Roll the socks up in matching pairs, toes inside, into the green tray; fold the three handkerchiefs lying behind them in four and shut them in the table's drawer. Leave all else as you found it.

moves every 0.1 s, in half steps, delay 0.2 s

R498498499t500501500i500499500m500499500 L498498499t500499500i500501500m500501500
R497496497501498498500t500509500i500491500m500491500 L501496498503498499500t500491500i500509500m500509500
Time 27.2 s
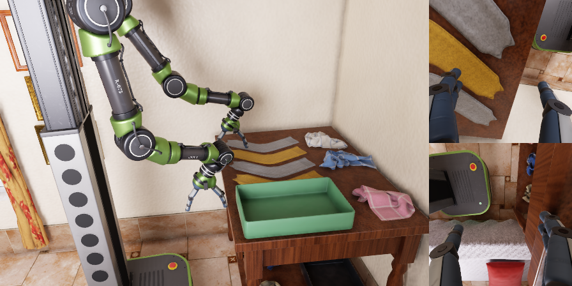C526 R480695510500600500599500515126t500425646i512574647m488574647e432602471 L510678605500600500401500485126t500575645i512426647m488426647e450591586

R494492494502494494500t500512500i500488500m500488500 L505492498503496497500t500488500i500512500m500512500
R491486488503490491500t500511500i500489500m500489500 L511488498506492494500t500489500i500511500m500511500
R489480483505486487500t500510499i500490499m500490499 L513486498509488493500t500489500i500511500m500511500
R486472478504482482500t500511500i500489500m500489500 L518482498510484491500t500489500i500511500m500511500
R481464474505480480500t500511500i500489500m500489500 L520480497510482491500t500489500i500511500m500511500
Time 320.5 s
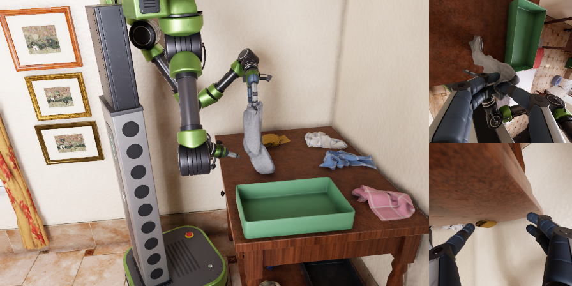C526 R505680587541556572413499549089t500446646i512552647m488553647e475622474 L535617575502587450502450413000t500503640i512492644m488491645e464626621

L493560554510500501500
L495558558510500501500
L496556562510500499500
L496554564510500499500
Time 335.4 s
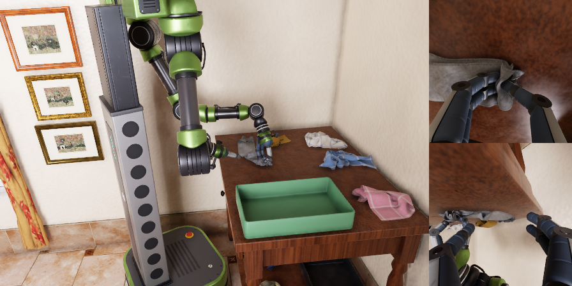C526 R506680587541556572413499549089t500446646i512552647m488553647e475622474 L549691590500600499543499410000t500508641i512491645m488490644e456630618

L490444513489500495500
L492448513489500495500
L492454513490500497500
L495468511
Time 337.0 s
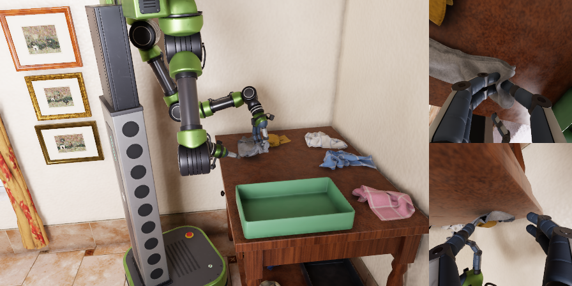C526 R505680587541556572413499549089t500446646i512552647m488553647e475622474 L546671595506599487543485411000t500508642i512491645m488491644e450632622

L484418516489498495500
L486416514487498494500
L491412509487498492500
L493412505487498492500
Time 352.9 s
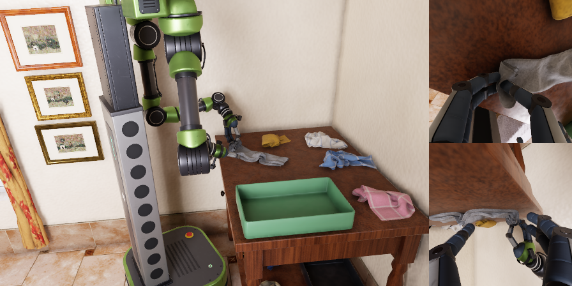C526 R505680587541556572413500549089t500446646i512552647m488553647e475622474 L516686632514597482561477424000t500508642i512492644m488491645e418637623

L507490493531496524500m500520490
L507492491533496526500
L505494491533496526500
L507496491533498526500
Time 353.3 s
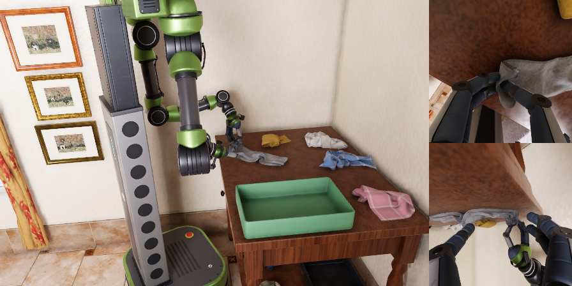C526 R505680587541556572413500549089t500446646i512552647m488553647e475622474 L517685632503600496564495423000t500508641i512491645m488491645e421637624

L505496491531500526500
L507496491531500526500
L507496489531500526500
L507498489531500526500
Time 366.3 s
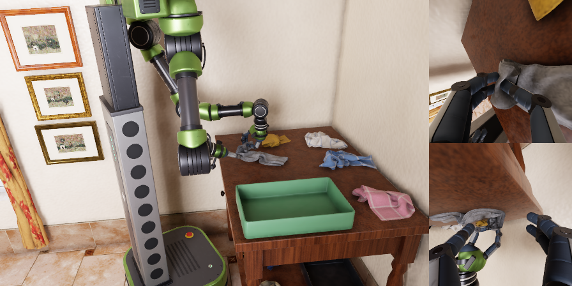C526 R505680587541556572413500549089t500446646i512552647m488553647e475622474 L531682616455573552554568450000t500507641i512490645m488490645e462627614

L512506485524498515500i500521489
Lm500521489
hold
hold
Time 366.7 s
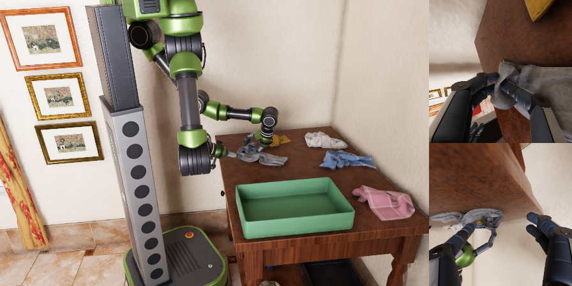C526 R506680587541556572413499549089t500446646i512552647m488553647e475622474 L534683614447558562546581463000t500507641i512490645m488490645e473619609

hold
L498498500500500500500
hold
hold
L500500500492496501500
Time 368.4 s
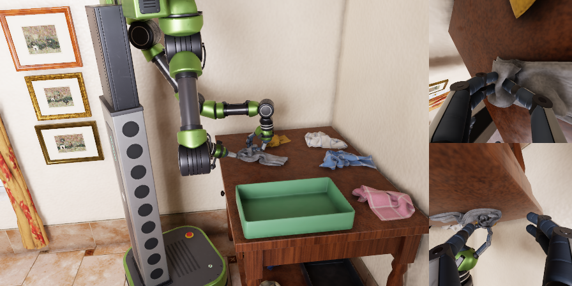C526 R505680587541556572413500549089t500446646i512552647m488553647e475622474 L537684611456581538562558447009t500513644i512487646m488487646e466625615

L498500500477500471500t500501499i500498500m500498500
L500500500475500471500
L500498498475500471500t500503500i500496500m500496500
L500498498477500473500i500497500m500497500
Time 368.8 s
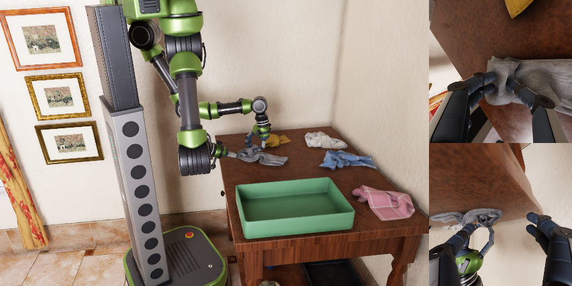C526 R506680587541556572413499549089t500446646i512552647m488553647e475622474 L537684610467590529568544441016t500518645i512484646m488484647e458629618

L500498498479500475500t500504500i500496500m500496500
L500498498481500477500t500503500m500497500
L502496498482500480500
hold
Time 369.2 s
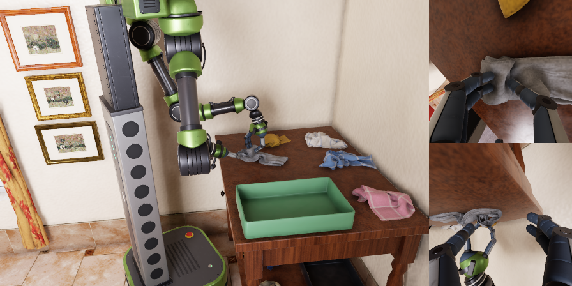C526 R505680587541556572413499549089t500446646i512552647m488553647e475622474 L538684610481597517573526437023t500521645i512480646m488481647e450632620

hold
hold
hold
hold
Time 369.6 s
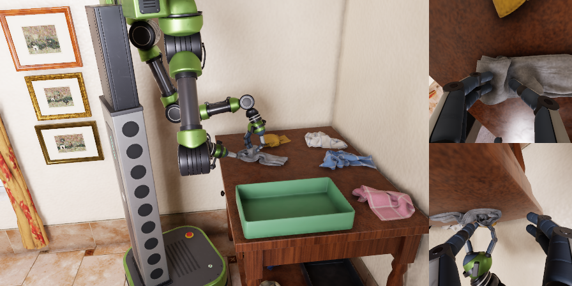C526 R505680587541556572413500549089t500446646i512552647m488553647e475622474 L539684609489599509575514435027t500523645i512479646m488479647e446634622

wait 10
L498496502495498493500t500501500i500499500m500499500
L498494502490498487500
L496490502484498482500
L494488503482500480500
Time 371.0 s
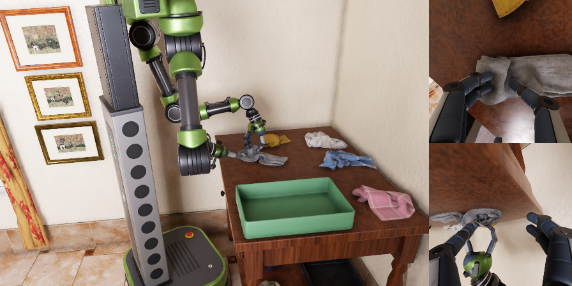C526 R505680587541556572413500549089t500446646i512552647m488553647e475622474 L539684609490599509575514435027t500523645i512478646m488478647e445634622

L491480505484500482500
L487474510488500484500t500502500i500498500m500498500
L477472519491500489500
L464478528491500491500t500503500i500497500m500497500
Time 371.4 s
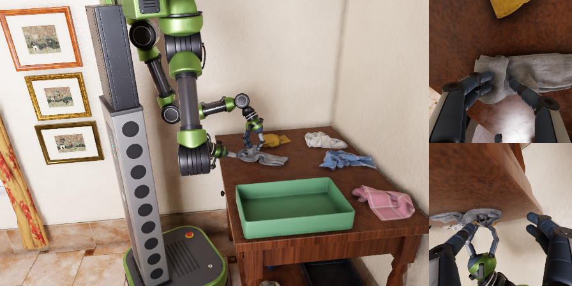C526 R505680587541556572413500549089t500446646i512552647m488553647e475622474 L539682609499600500576501435029t500523645i512478647m488478647e440635623

L460492533488500486500
L458504533481500477500t500503500i500497500m500497500
L460514531475500471500
L464516528475500471500
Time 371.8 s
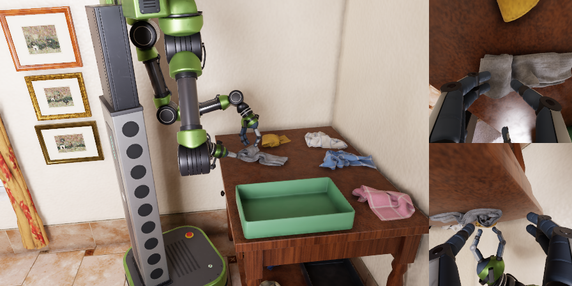C526 R506680587541556572413499549089t500446646i512552647m488553647e475622474 L535679613506600495576493435034t500526645i512475647m488475647e433636624

L475512521481500477500
hold
hold
hold
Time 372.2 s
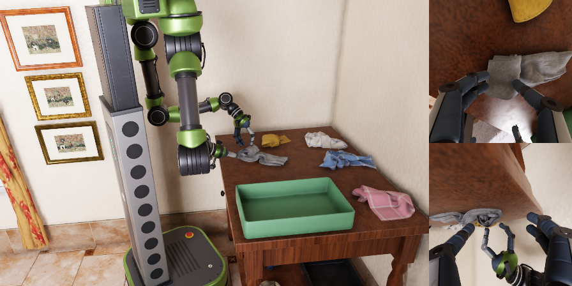C526 R505680587541556572413500549089t500446646i512552647m488553647e475622474 L530681617520597483573474437038t500528645i512473647m488473647e421637624

hold
hold
hold
hold
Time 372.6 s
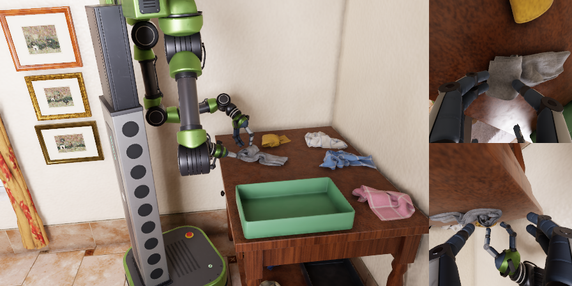C526 R505680587541556572413500549089t500446646i512552647m488553647e475622474 L529681617522596481573471438038t500528645i512473647m488473647e420637623

L498498500
L496500502498498496500t500502500i500498500m500498500
L494506503493498489500
L489512507488500484500
L487516508484500480500
L489522509482500480500
L491530505486500482500
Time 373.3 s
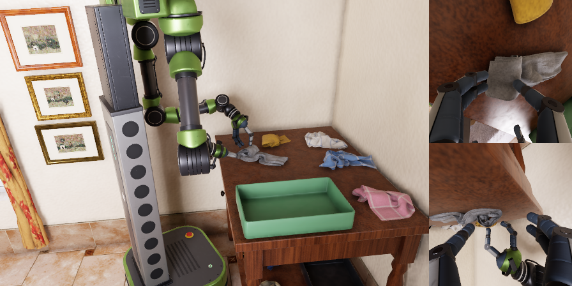C526 R505680587541556572413500549089t500446646i512552647m488553647e475622474 L529682618526594478572466439042t500530645i512471647m488471647e417637623

L494532503490500487500t500499500i500501500m500501500
L496526502
L498518500497500496500t500498500i500502500m500502500
L500512500t500493499i500506499m500506499
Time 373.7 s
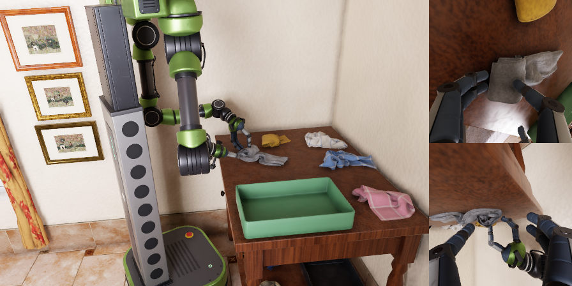C526 R505680587541556572413500549089t500446646i512552647m488553647e475622474 L528686619534589471568455442042t500530645i512471647m488471647e414637622

L500508498498500498500t500499500i500501500m500502500
L502504498497500496500t500490497i500508498m500508498
L502502496497500496500t500480492i500516495m500516495
L502502496495500493500t500470486i500524491m500524491
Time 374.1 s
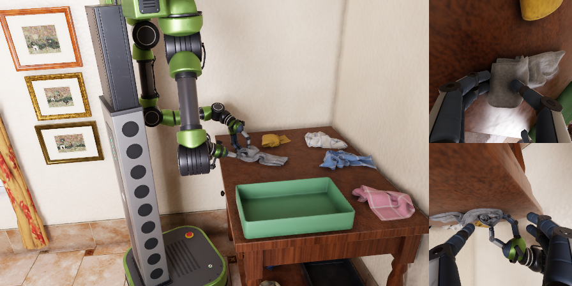C526 R505680587541556572413500549089t500446646i512552647m488553647e475622474 L528688619536588469567453443034t500526645i512475646m488475646e414637622

L502502496495500493500t500476488i500521492m500521492
L502500496t500488496i500512497m500513497
L502500496497500496500t500494499i500507499m500507499
L502498496497500496500t500496501i500505500m500505500
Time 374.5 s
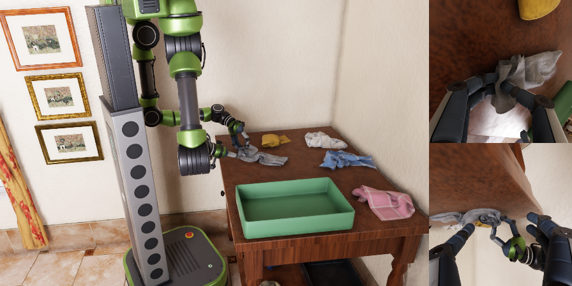C526 R505680587541556572413500549089t500446646i512552647m488553647e475622474 L528689618539586467566449444000t500507638i512490641m488490642e413637621

L502500496495500495500
L502500498495500495500t500498501i500503500m500504500
L502500498497500496500t500500501i500502500m500502500
Lt500502502i500500501m500501501
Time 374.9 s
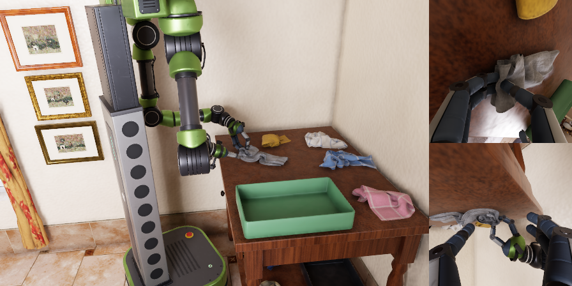C526 R505680587541556572413500549089t500446646i512552647m488553647e475622474 L529689617541585466564447445001t500508641i512490644m488490644e413637621

Lt500502502m500500501
Lt500503502i500499501m500499501
Lt500495499i500505499m500505498
Lt500484492i500513495m500514494
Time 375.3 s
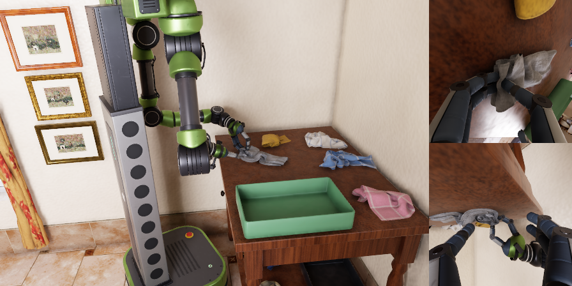C526 R505680587541556572413500549089t500446646i512552647m488553647e475622474 L530689617542583464563445446004t500510643i512489645m488489646e414637621

Lt500475485i500521490m500521489
Lt500476485i500521490m500521490
Li500520490m500520490
hold
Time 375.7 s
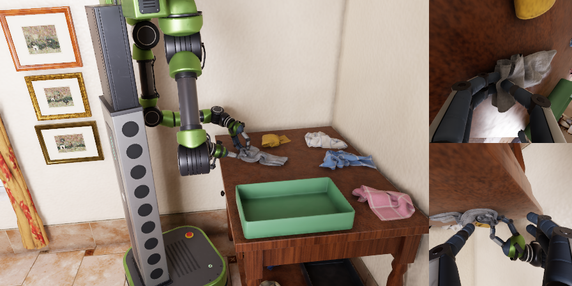C526 R505680587541556572413500549089t500446646i512552647m488553647e475622474 L530689617542583464563445446000t500508642i512491645m488491645e414637621

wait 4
L491498507502500502500
L484496514505500505500
L473494523509500511500
L462492530510500513500
L451490538514498518500
L444490546514496518500
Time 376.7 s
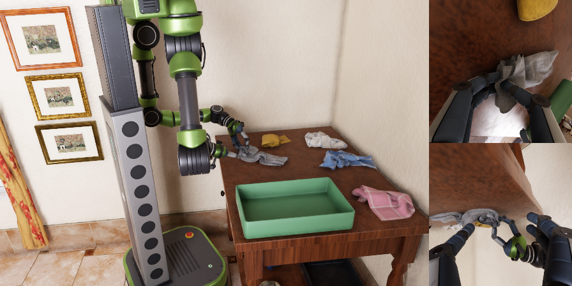C526 R505680587541556572413500549089t500446646i512552647m488553647e475622474 L528689619540585466565447445000t500507642i512492645m488492645e413637621

L444488548516494520500
L451488542516494520500
L466486528516496520500
L482486514518498520500
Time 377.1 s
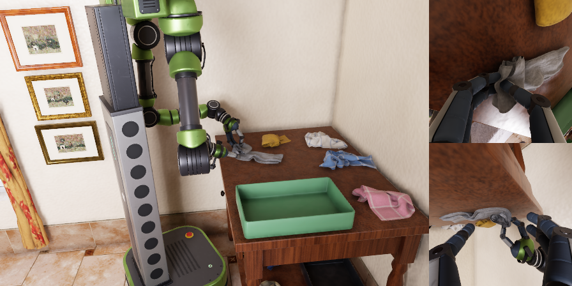C526 R505680587541556572413500549089t500446646i512552647m488553647e475622474 L520687625533590473570457442000t500507642i512492645m488492645e409637619

L496484503518498520500
L502484498517500522500
L506484497517500522500
L506484497517500522500
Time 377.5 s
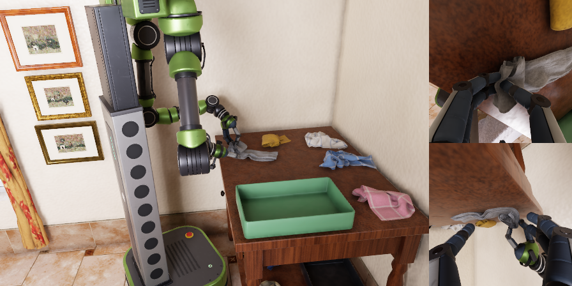C526 R505680587541556572413500549089t500446646i512552647m488553647e475622474 L516685629523596482575470440000t500507642i512492645m488492645e409637619

L507484495518500520500
L507484495518500520500
L509486493516500520500
L509486493515500522500
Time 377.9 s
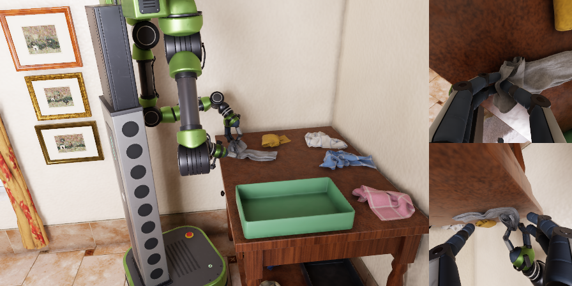C526 R505680587541556572413500549089t500446646i512552647m488553647e475622474 L517683629512599491577485438000t500507642i512492645m488492645e414637622

L511486493515500522500
L511486491517500522500
L513486490518500520500
L513488490518500520500
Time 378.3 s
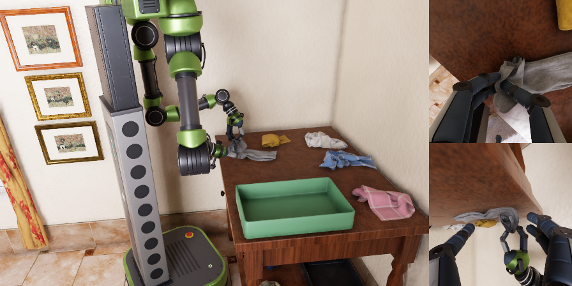C526 R505680587541556572413500549089t500446646i512552647m488553647e475622474 L518681628500600500578499438000t500507642i512492645m488492645e420637623

L513488490518500520500
L515490490517500522500
L516492488517500522500
L516492488515500522500
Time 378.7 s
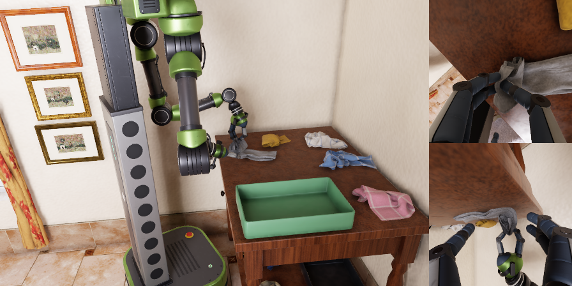C526 R505680587541556572413500549089t500446646i512552647m488553647e475622474 L520679627489599509577514438000t500506641i512492645m488492645e428637624

L516492488516500520500
L516492488516500520500
L516494488518500520500
L518496488518500520500
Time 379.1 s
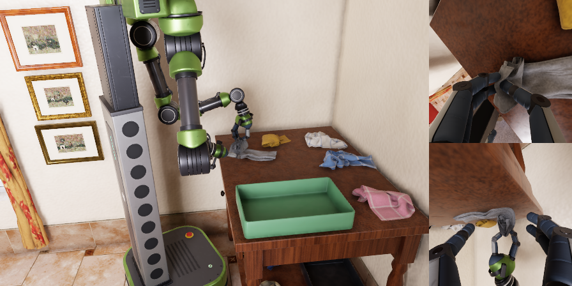C526 R505680587541556572413500549089t500446646i512552647m488553647e475622474 L522678625478596518575529440000t500506641i512492645m488492645e437636624

L518496488518500520500
L520496488518500520500
L518498488518500520500
L518498486517500522500
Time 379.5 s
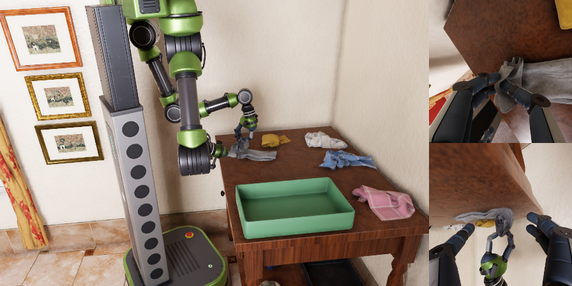C526 R505680587541556572413500549089t500446646i512552647m488553647e475622474 L525678623467591527571542443000t500506641i512492645m488492645e446634622

L518500486516500520500
L520500486516500520500
L520502486516500520500
L520502486518500520500
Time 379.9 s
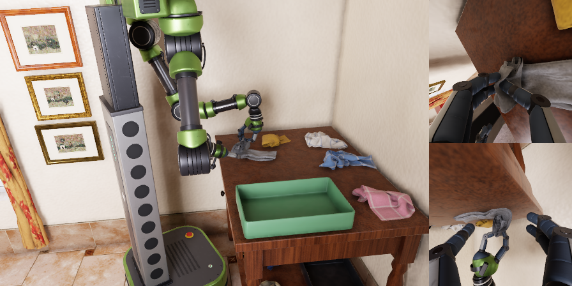C526 R505680587541556572413500549089t500446646i512552647m488553647e475622474 L528678621457583535565555448000t500506641i512492645m488492645e455631620

L520502486518500520500
L520504486518500520500
L522504487516500520500
L522506485516500520500t500479488
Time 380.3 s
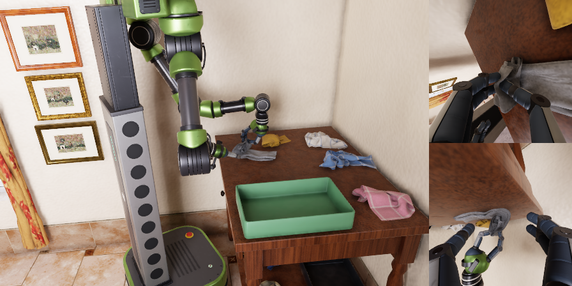C526 R505680587541556572413500549089t500446646i512552647m488553647e475622474 L531678619448574542558567454000t500506641i512492645m488491645e464626617

L522508485516500520500
L520508484516500520500m500521489
L518508488512500516500
L513506492511500511500
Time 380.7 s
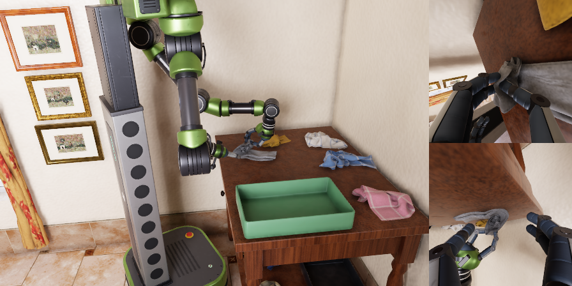C526 R506680587541556572413500549089t500446646i512552647m488553647e475622474 L535679617440564548550577460000t500505641i512492645m488491645e475619613

L507504495
L502500496503500504500
hold
L498498500
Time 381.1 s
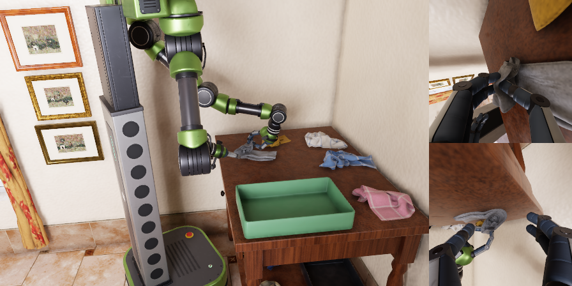C526 R506680587541556572413499549089t500446646i512552647m488553647e475622474 L537680616435556552544583465000t500505641i512492645m488491645e484611610

hold
hold
hold
hold
hold
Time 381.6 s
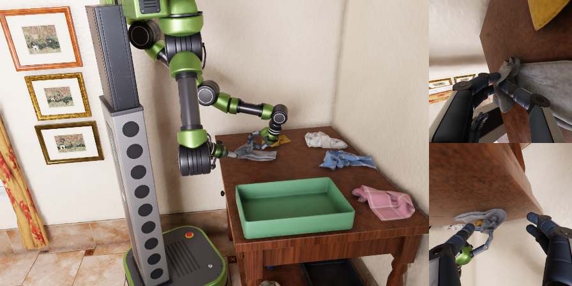C526 R506680587541556572413499549089t500446646i512552647m488553647e475622474 L537680615435555552543584466000t500505641i512492645m488491645e485610610

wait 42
L507506495493496491500
L513512490486492482500
L518514486479492473500
L518510486478494469500t500480488m500521489
L513502490474498465500t500486493i500514493m500515493
L507494495472500462500t500500501i500502498m500503498
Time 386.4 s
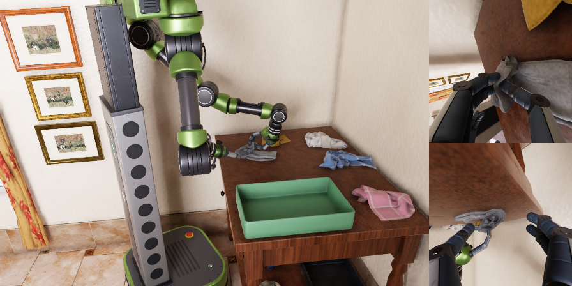C526 R506680587541556572413499549089t500446646i512552647m488553647e475622474 L539682614437562547549579463000t500505641i512492645m488491645e483612611

L502492498474500465500t500509504i500494501m500495501
L498494502479500471500t500511504i500493501m500494501
L498496502483500476500t500511504i500493502m500494501
L496498502483500478500t500506502
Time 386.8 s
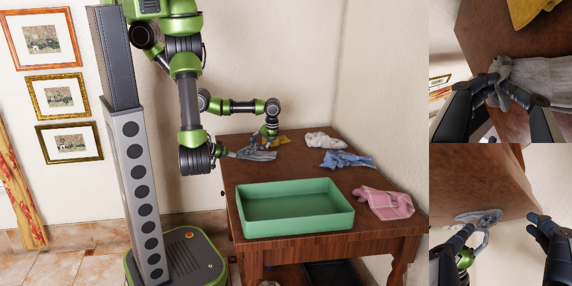C526 R505680587541556572413499549089t500446646i512552647m488553647e475622474 L541682612450579537563562453001t500508643i512490645m488490646e473620614

L498500500481500474500t500502500i500499500
L498500500478500469500t500501499i500498500m500498500
L500500500478500469500
L500498500478500469500t500503500i500496500m500497500
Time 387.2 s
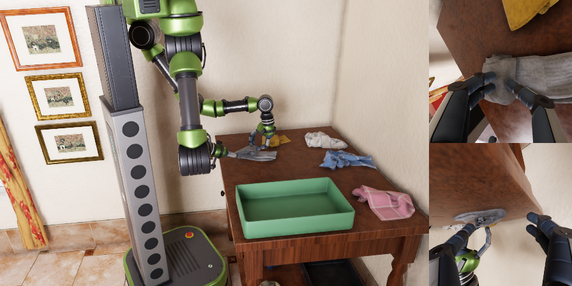C526 R506680587541556572413499549089t500446646i512552647m488553647e475622474 L542682612461588529570548448016t500518646i512484647m488484647e465626617

L500498498479500471500m500497500
L500498498481500474500t500504500i500496500m500495500
L502498498483500476500
L502496498484500480500m500498500
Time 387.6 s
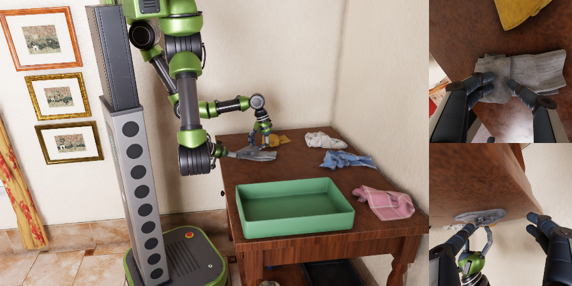C526 R505680587541556572413500549089t500446646i512552647m488553647e475622474 L542682612477596518577529443021t500520645i512481646m488482647e456630620

L500496498488500484500
hold
hold
hold
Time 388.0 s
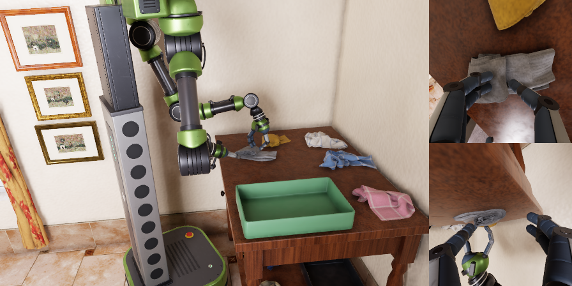C526 R505680587541556572413500549089t500446646i512552647m488553647e475622474 L543682611488599509579515441027t500522645i512479647m488478647e450632622

hold
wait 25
L494494497491500489500t500501500i500499500m500499500
L490488497485500478500t500502500i500498500
L484478500483500478500
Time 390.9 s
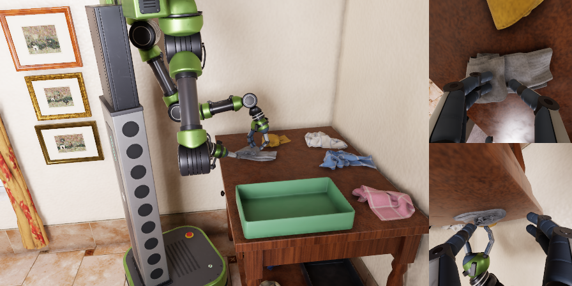C526 R505680587541556572413500549089t500446646i512552647m488553647e475622474 L543682611490599508580513441027t500523645i512479647m488478647e449633622

L479472508486500482500t500502500i500498500m500498500
L472474517491500489500m500498500
L467482522t500503500i500497500m500497500
L463490526
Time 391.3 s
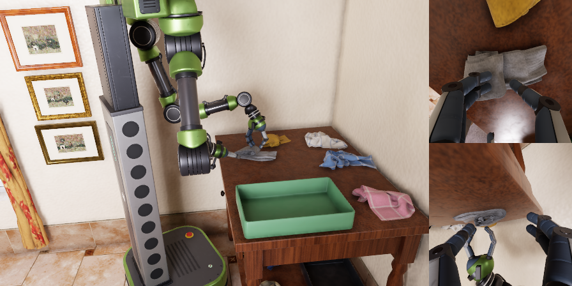C526 R505680587541556572413500549089t500446646i512552647m488553647e475622474 L542680610499600500580501440030t500524645i512477647m488477647e442635623

L460494529497500496500t500504500i500496500m500496500
L456504531490500487500
L453512535481500475500t500504500i500496500m500496500
L449518536476500467500t500503500i500496500m500496500
